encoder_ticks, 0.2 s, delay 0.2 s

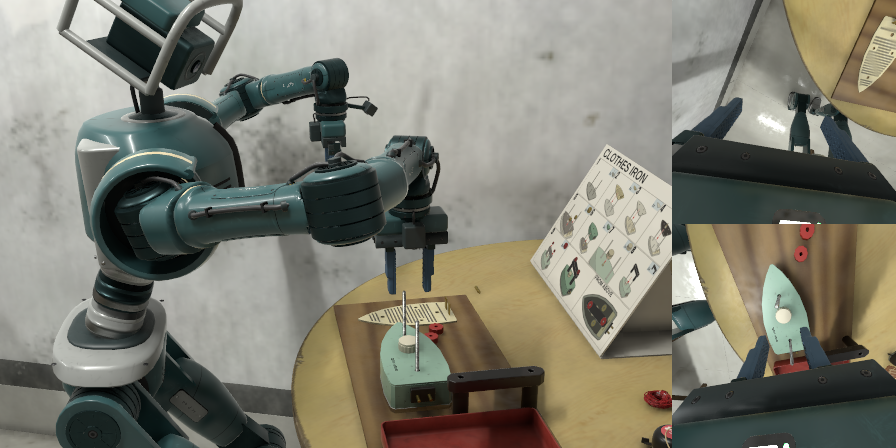R joints 107 41 -103 111 102 -84 -21, 415 -147 954, 0 0 -100, 100 0 0, 45. L joints 97 73 -76 126 -77 105 -125, 340 297 1009, 0 1 -100, 0 -100 -1, 110. Torso joints 343. Base. Camera 203 -1235 1467, 9 93 -35, 99 -10 -4
3271,2513,879,3315,3208,1087,1804,45,3146,2879,1179,3477,1176,3245,620,110,343,0,0,2048

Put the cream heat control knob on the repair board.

3254,2510,872,3317,3191,1099,1805,45,3146,2878,1179,3476,1176,3245,620,110,343,0,0,2048
